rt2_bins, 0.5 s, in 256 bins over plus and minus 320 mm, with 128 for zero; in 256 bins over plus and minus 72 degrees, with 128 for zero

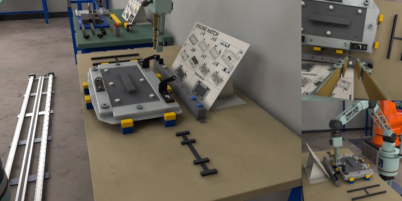R 859 371 168, -2 0 -100, 0 100 0, 32. Camera 468 -841 558, 24 84 -48, 96 -28 0

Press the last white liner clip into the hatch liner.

0 139 128 98 128 128 128 207
